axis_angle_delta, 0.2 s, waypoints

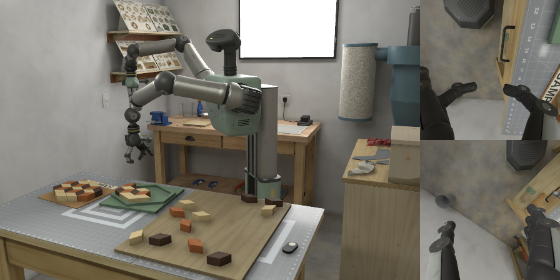R 446 -534 1272, 0 0 -100, 0 100 0, 126, tips 0 -75 145, 23 74 147, 0 74 147, -23 74 147. L 506 -145 1030, -1 -1 -100, 72 69 -1, 43, tips 0 31 129, 23 -103 129, 0 -29 131, -23 -103 129. Base. Camera 749 1696 1570, -32 -92 -23, -94 33 -2

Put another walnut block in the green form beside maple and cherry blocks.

right position: -0.1 0.0 0.1; rotation: -0.76 -0.62 -0.18 0.1
left position: 0.2 2.0 0.1; rotation: -0.69 -0.71 0.13 0.1; gripper: 4.3; thumb: 0.0 0.0 0.0; index: 0.0 0.1 0.1; middle: 0.0 0.0 0.0; ring: 0.0 0.0 0.0
base: 0.0 0.0 0.0
